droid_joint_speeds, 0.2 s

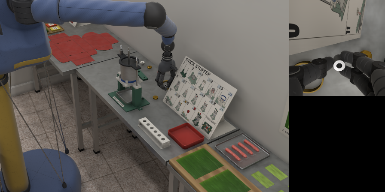R joints 92 35 -123 91 -58 1 -43, 791 -267 71, 0 0 -100, -99 -14 0, 9, tips 0 -16 176, 15 15 178, -15 15 178. Torso joints 808. Base. Camera -201 -2009 1330, 36 75 -56, 90 -43 1

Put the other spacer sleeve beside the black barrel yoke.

[0.26, 0.09, 0.07, 0.33, -0.21, 0.05, 0.20, 1.00, 0.000, 0.016, -0.009, 0.000, -0.005, -0.002, 0.000, -0.008, -0.005, -0.002, 0.000, 0.000, 0.00]
